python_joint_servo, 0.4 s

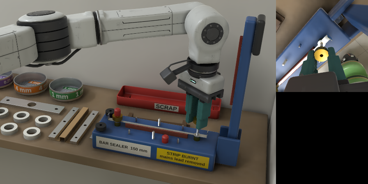R joints 20 85 82 55 -81 -94 -28, 731 -482 108, 0 0 -100, -72 -69 0, 23. Torso joints 304. Camera -92 -416 618, 88 8 -48, 10 -99 3
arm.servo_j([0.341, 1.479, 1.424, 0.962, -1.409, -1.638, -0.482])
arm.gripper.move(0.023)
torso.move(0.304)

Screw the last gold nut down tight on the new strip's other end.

arm.servo_j([0.341, 1.469, 1.426, 0.962, -1.402, -1.630, -0.481])
arm.gripper.move(0.000)
